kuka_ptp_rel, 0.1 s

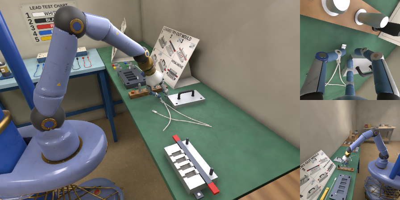R joints -21 22 14 108 -28 31 52, 526 252 29, 40 8 -91, 91 3 41, 27, tips 0 -21 146, 19 11 146, -19 11 147. Torso joints 427. Base. Camera 387 -556 532, 7 83 -55, 99 -11 -4

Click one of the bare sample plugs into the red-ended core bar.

PTP_REL {A1 -0.22, A2 -0.38, A3 -0.07, A4 0.55, A5 -0.09, A6 -0.15, A7 0.34}
GRIP(28.1)
